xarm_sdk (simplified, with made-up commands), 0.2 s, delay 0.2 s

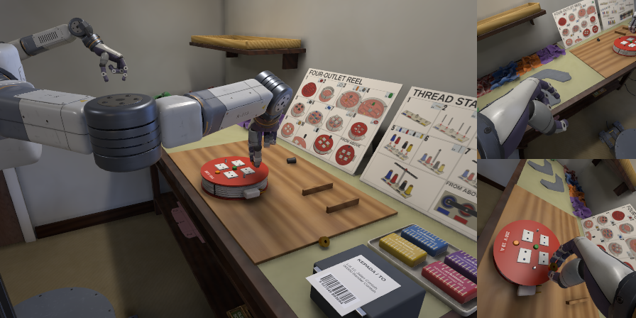R 606 -344 899, 1 0 -100, 49 87 0, 14, tips 15 31 125, 24 60 125, 6 59 125, -10 42 56, -22 42 51. L 422 359 1030, -10 -36 -93, -97 23 2, 27, tips 15 -14 124, 21 -77 125, 6 -34 76, -9 -32 67, -20 -34 61. Base. Camera 162 -966 1225, 49 78 -39, 85 -53 0
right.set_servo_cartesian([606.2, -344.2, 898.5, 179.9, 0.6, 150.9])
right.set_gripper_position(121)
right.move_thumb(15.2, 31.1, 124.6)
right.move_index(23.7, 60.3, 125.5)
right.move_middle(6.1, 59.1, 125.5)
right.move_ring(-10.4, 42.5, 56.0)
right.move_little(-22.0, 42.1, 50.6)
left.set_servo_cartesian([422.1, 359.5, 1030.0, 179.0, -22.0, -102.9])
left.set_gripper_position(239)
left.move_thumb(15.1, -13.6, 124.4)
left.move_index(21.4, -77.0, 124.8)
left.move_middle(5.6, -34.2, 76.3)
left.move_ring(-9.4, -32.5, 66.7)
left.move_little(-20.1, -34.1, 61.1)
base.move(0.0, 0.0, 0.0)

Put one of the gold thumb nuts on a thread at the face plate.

right.set_servo_cartesian([572.7, -338.6, 886.0, 179.9, 0.0, 160.1])
right.set_gripper_position(1)
right.move_thumb(16.0, 41.9, 121.4)
right.move_index(22.7, 55.2, 123.9)
right.move_middle(5.5, 53.2, 123.6)
right.move_ring(-10.1, 42.3, 56.1)
right.move_little(-21.4, 41.7, 50.7)
left.set_servo_cartesian([422.1, 359.6, 1029.8, 178.9, -22.0, -102.9])
left.set_gripper_position(238)
left.move_thumb(15.3, -13.6, 124.4)
left.move_index(21.4, -76.8, 124.8)
left.move_middle(5.6, -33.9, 76.5)
left.move_ring(-8.9, -32.3, 67.2)
left.move_little(-18.8, -33.8, 61.7)
